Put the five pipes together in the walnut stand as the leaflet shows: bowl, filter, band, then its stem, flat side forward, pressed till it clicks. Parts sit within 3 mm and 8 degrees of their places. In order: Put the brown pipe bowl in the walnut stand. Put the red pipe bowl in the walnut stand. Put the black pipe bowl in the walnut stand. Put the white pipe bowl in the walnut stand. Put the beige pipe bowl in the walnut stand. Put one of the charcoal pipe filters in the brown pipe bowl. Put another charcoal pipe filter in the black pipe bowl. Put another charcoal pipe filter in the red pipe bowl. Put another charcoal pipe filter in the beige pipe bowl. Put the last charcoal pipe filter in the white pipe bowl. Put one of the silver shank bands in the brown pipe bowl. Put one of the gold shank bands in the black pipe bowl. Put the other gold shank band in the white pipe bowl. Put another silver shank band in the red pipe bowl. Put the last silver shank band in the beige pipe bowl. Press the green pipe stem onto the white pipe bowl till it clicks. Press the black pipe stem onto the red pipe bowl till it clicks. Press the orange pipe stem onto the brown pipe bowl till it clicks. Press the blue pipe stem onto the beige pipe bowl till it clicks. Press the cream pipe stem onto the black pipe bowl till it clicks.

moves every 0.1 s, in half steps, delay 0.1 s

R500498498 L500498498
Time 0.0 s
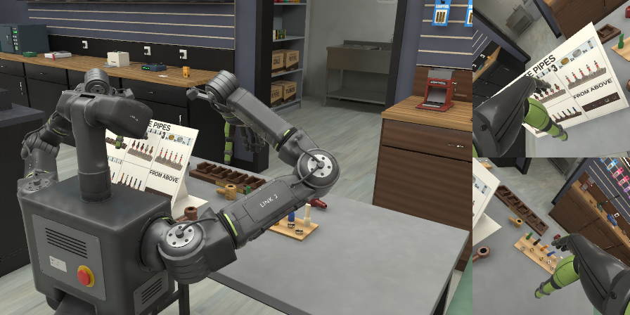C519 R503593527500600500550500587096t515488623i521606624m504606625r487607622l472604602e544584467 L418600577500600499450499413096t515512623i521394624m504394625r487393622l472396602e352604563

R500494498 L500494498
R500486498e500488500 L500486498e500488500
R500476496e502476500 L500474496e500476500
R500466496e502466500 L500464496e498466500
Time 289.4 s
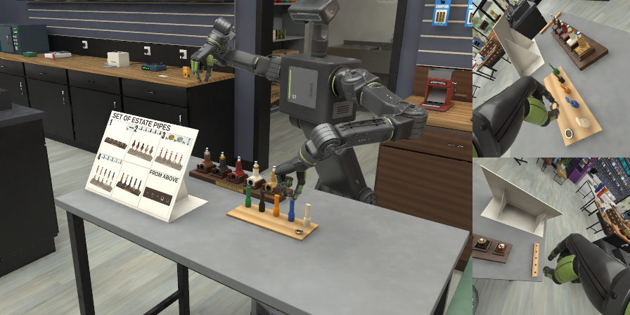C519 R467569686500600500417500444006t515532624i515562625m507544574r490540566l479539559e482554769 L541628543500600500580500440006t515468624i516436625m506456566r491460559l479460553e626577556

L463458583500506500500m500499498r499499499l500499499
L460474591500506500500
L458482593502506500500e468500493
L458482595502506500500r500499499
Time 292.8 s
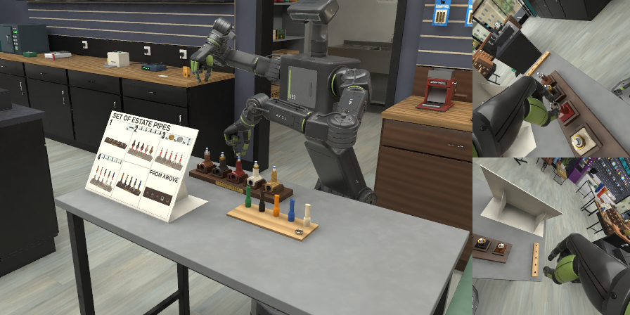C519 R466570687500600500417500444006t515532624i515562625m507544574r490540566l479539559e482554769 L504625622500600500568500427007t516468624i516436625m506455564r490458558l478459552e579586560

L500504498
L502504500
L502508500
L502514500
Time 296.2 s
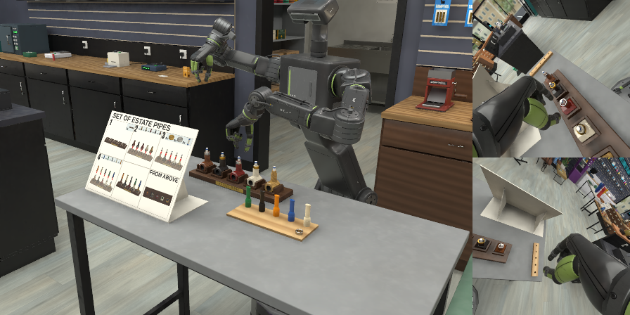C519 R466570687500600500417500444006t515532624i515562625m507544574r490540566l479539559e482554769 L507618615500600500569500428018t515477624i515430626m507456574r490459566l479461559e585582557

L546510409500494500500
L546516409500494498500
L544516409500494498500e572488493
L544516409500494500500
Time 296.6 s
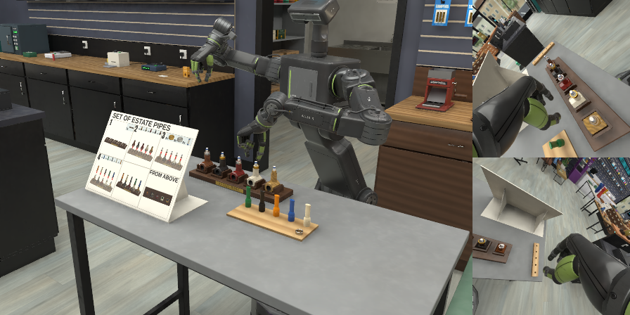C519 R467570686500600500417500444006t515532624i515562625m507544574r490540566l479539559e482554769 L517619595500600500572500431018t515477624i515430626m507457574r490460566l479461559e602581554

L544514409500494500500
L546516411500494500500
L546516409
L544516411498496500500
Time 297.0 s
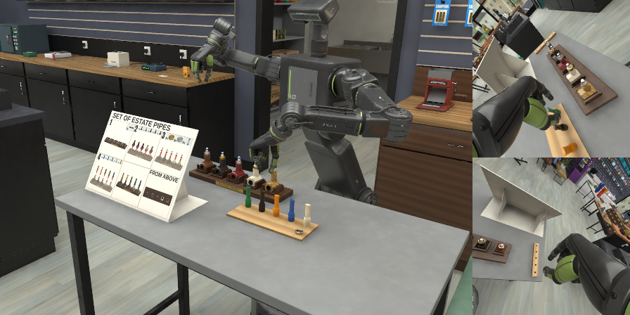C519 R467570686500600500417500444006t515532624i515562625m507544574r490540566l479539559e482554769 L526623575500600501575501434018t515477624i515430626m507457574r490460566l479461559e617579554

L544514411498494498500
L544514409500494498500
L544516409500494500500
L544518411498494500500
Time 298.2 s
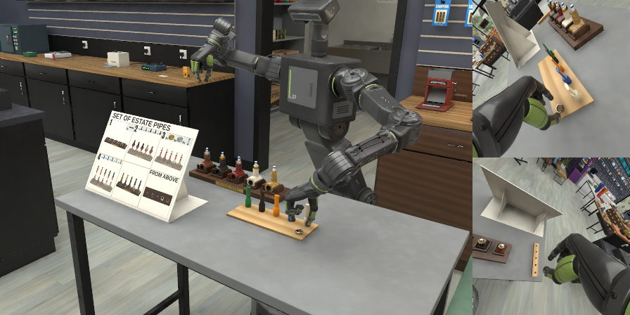C519 R467570686500600500417500444006t515532624i515562625m507544574r490540566l479539559e482554769 L548645529500600501581501441018t515477624i515430626m507457574r490460566l479461559e623582556

hold
hold
hold
hold
hold
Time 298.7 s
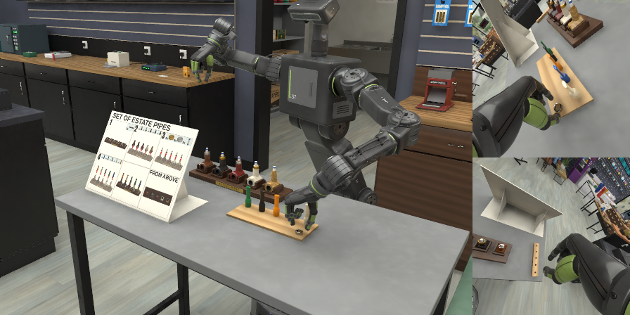C519 R467570686500600500417500444006t515532624i515562625m507544574r490540566l479539559e482554769 L548647529500600501581500441018t515477624i515430626m507457574r490460566l479461559e623582556

hold
L500496504
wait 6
L500502500
L500506500
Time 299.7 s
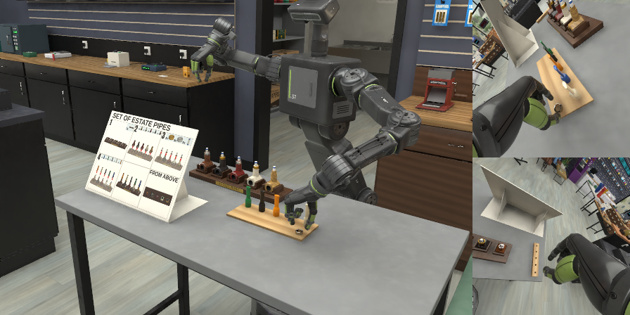C519 R467570686500600500417500444006t515532624i515562625m507544574r490540566l479539559e482554769 L548647529500600501581500441018t515477624i515430626m507457574r490460566l479461559e622583556

L502510502
L502512502498498502500
L500514502
L500512502500500500500i500502500
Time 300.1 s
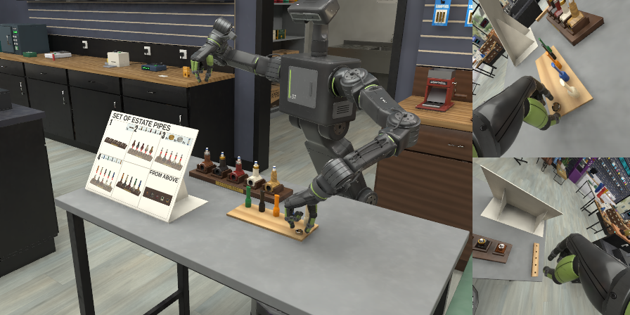C519 R467570686500600500417500444006t515532624i515562625m507544574r490540566l479539559e482554769 L548649529500600500581500442018t515477624i515430626m507457574r490460566l479461559e622583556

L502508502t501496500i501506499m500500499r500500499
L502504502t500498500i500502500m499500500r500500501
Lt500496499i500505499r500500499
Lt499500500i500499500m500500501r500500501
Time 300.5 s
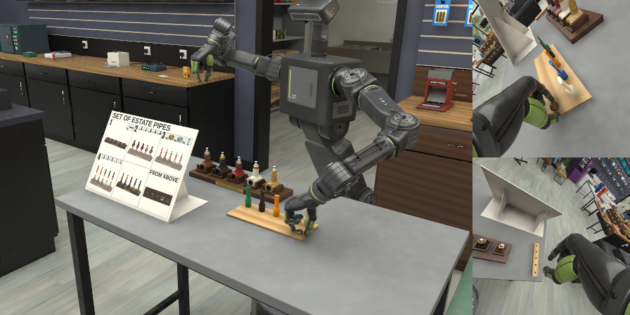C519 R467570686500600500417500444006t515532624i515562625m507544574r490540566l479539559e482554769 L548651529500600500581500442014t515474624i515433625m506457574r490460566l479461559e622584556

Lt500497500i500504500
hold
Lt500496500
Lt500496500i500504500
hold
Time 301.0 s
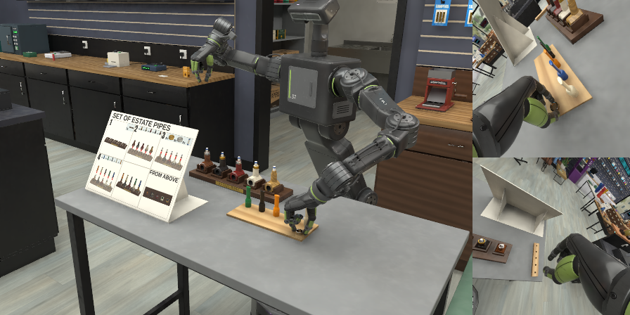C519 R467570686500600500417500444006t515532624i515562625m507544574r490540566l479539559e482554769 L548651529500600500581500442009t515471624i515436626m507457574r490460566l479461559e622584556

Lt500499500
Lt500496499i501507498m500500498r500500498l500500499
Lt500494498m500500497r500500497l501500497
Lt500492498i501509497m500500497
Li501508498m500500497r500500497
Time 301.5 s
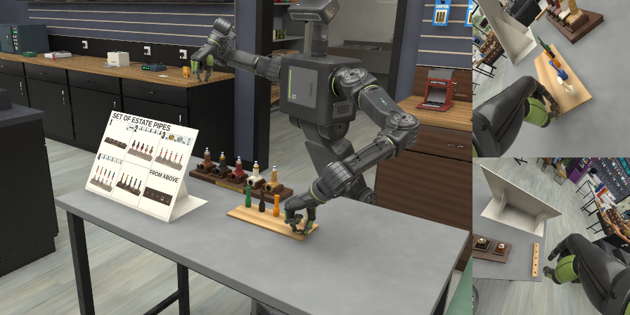C519 R467570686500600500417500444006t515532624i515562625m507544574r490540566l479539559e482554769 L548651529500600500581500442008t515470624i515438625m507457573r490460565l479461558e622584556

Lm500500497r500500497l500500498
Li501507498m500500497l500500498
Lm500500497r500500497l500500498
L500484502t501492498m500500497r500500497l500499498
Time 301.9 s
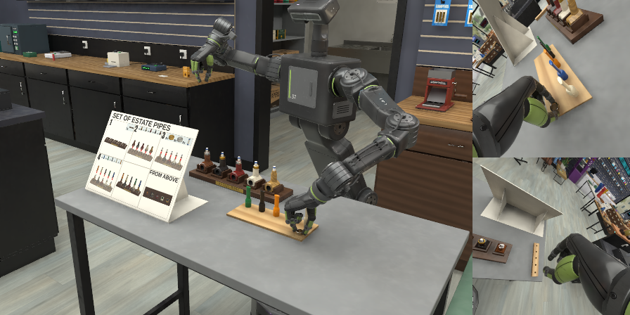C519 R467570686500600500417500444006t515532624i515562625m507544574r490540566l479539559e482554769 L548651529500600500581500442007t515470624i515438625m507456569r490460561l479461555e622584556

L500458502
L500434504m500500497r500499498l500499498
L500426506
L500424514
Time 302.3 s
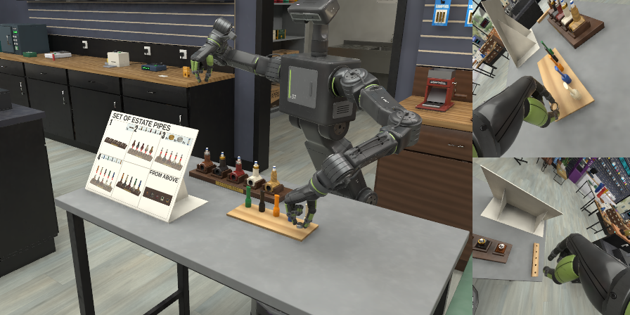C519 R467570686500600500417500444006t515532624i515562625m507544574r490540566l479539559e482554769 L548642529500600500581500442007t515470624i515438625m507456565r490460558l479460553e624580556

L496422524500502500500m500499499r499498499l500499500
L493426542500504500500
L489432564500506500500
L485446582500506500500
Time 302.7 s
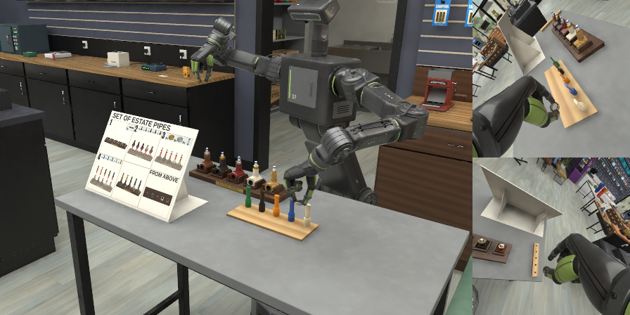C519 R467570686500600500417500444006t515532624i515562625m507544574r490540566l479539559e483554769 L547628535500600500580500440008t515470624i515438625m507456564r490458557l478459552e627576556

L482462594502506500500
L482472600502508500500
L482476600502508498500e498490498
L480478602502508500500
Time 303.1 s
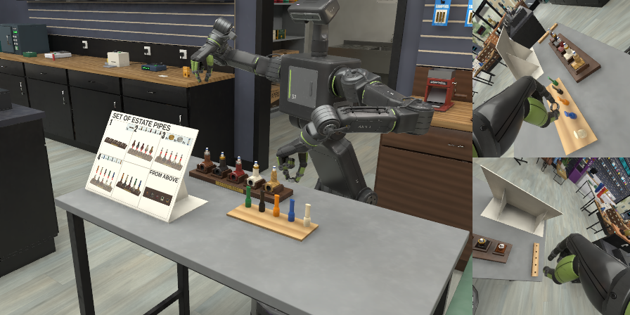C519 R467570686500600500417500444006t515532624i515562625m507544574r490540566l479539559e482554769 L543619554500600500577500436008t515470624i515438625m507455564r490458557l478459552e630574556

L482478602502508500500
L482478602500508500500
L482478602500508500500
L482488600502508500500
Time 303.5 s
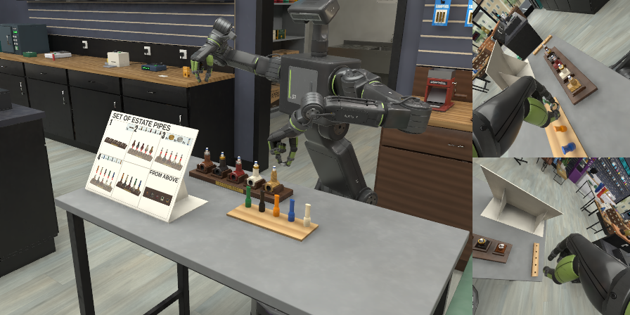C519 R467570686500600500417500444006t515532624i515562625m507544574r490540566l479539559e482554769 L538614578501600500573499431008t515470624i515438625m507455564r490458557l478459552e625574555

L482500594502508500500
L487522578502506500500
L493546554500504500500
L500552528
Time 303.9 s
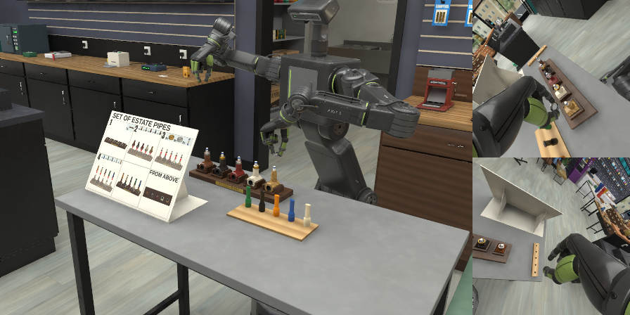C519 R467570687500600500417500444006t515532624i515562625m507544574r490540566l479539559e482554769 L534615595502600500569499428008t515470624i515438625m507455564r490458557l478459552e619577554

L502540510
L504522502e504500500
hold
hold
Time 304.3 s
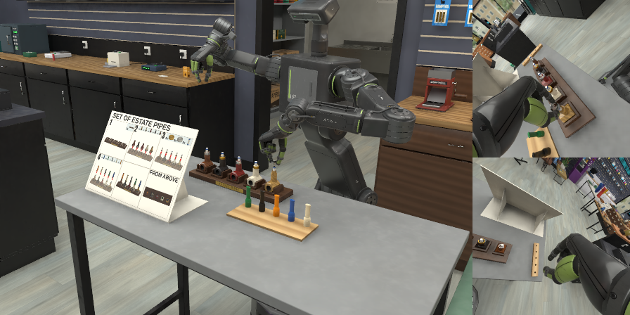C519 R467570686500600500417500444006t515532624i515562625m507544574r490540566l479539559e482554769 L534624599502600500569499427008t515470624i515438625m507455564r490458557l478459552e618580554

hold
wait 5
L502500500
hold
hold
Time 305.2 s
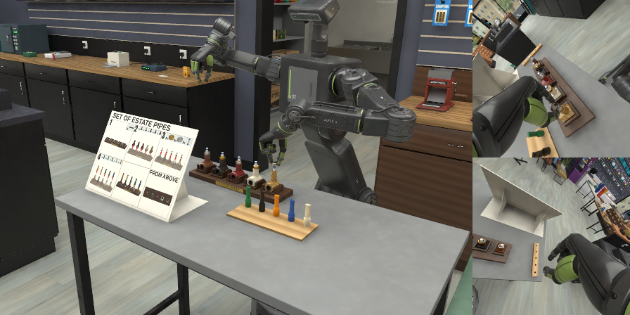C519 R467570686500600500417500444006t515532624i515562625m507544574r490540566l479539559e482554769 L534624599502600500569499427008t515470624i515438625m507455564r490458557l478459552e618579554

hold
L500502502
L500504502
L502504500
L502504500
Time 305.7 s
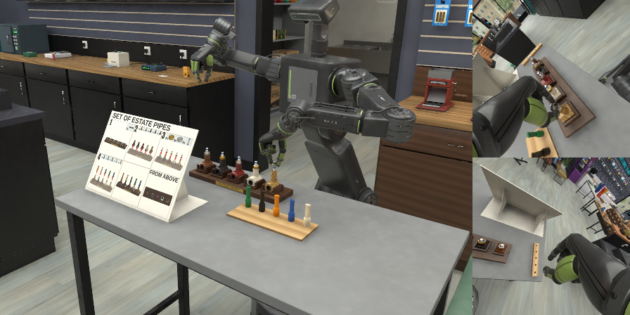C519 R467570686500600500417500444006t515532624i515562625m507544574r490540566l479539559e482554769 L534625599502600500569499428008t515470624i515438625m507455564r490458557l478459552e618580554

L502510500
L502514502
L502516502
L502516502
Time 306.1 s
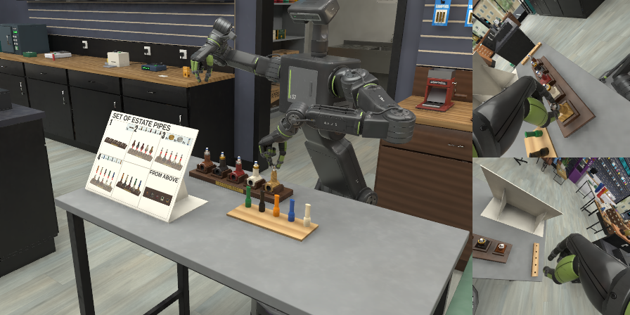C519 R467570686500600500417500444006t515532624i515562625m507544574r490540566l479539559e482554769 L534627599502600500569499428008t515470624i515438625m507455564r490458557l478459552e618580555

L502518500
L502516500
L502510502
L502504502
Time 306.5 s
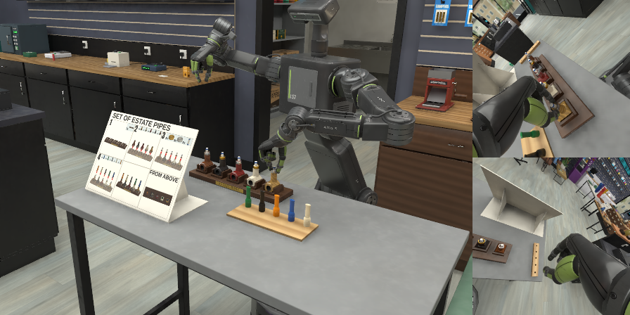C519 R467570686500600500417500444006t515532624i515562625m507544574r490540566l479539559e482554769 L534632599502600500569499427008t515470624i515438625m507455564r490458557l478459552e618582555

hold
L502500500
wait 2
Lt501494499i501505499
Lt500498500i500502500
Lt500501500i500499500
Lt500503500i500497500
Lt500504500i500496500
